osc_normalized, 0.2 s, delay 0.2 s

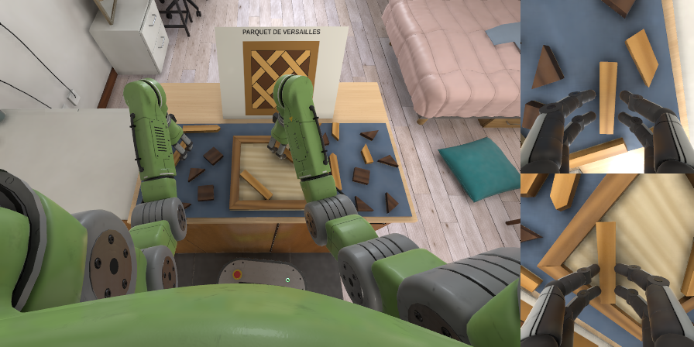R 520 -32 57, -1 0 -100, -78 63 0, 19, tips 18 -17 146, 18 18 146, -18 18 146, -18 -17 146. L 489 327 41, 0 0 -100, 29 96 0, 34, tips 18 25 147, 18 -25 147, -18 -25 147, -18 25 147. Base. Head 5 64. Camera 95 7 741, 43 4 -90, 9 -100 0

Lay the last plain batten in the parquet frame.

[0.001, -0.002, -0.026, 0.000, 0.000, 0.000, 0.93, 0.000, 0.000, 0.000, 0.000, 0.000, 0.000, 0.000, 0.000, 0.000, 0.000, 0.000, 0.000, -0.001, 0.003, -0.027, 0.000, 0.000, 0.000, 0.46, 0.000, 0.000, 0.000, 0.000, 0.000, 0.000, 0.000, 0.000, 0.000, 0.000, 0.000, 0.000, 0.000, 0.000, 0.000, 0.000, 0.000]
